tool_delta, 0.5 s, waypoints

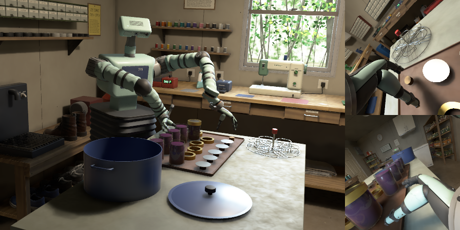R 37 528 1922, 75 34 -56, -60 0 -80, 81, tips 13 -9 104, 20 88 104, 5 89 105. L 308 494 1883, -1 100 0, -100 -1 -2, 77, tips 13 6 105, 20 -84 106, 5 -84 105. Base. Camera 571, 1 23 97, 100 -5 0

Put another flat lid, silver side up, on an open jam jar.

R500500500t500500500m500501500 L501482526502501483499t500500500i500499499m500500500 B500500500
